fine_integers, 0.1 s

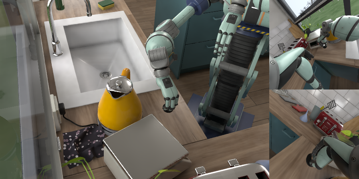R 715 -176 274, 0 0 -100, 62 79 0, 11, tips 15 33 124, 21 59 125, 4 59 125, -13 53 122. L 449 -71 451, 0 0 -100, -100 0 0, 96, tips 15 12 123, 21 -106 124, 4 -106 125, -13 -107 122. Camera 1506 45 1158, -64 -31 -70, -46 89 2
71465,-17645,27416,-10268,-29687,-25,1111,1498,3283,12381,2084,5917,12530,356,5871,12503,-1250,5328,12205,44881,-7086,45060,-22226,22171,3,9600,1502,1197,12309,2112,-10563,12424,400,-10617,12530,-1256,-10691,12154

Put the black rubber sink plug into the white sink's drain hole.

69976,-19223,27492,-11031,-29401,-4,0,1607,4032,12160,2042,5342,12338,408,5570,12391,-1251,5322,12206,44837,-7113,45075,-22224,22169,-9,9600,1502,1197,12309,2112,-10563,12425,400,-10617,12530,-1256,-10691,12154
